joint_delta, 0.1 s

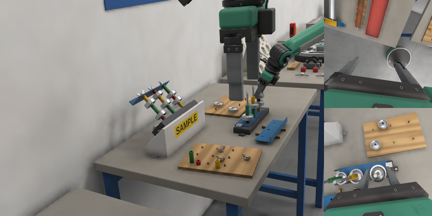R joints 91 74 -113 115 -125 53 62, 566 -422 113, 47 -5 -88, -12 -99 0, 48. L joints 23 111 -5 103 113 -103 10, 392 579 453, 0 0 -100, 0 -100 0, 110. Torso joints 723. Base. Camera 264 1134 611, 43 -84 -32, -90 -43 -10

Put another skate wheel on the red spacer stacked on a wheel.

R499499500500500500501513 B500500500
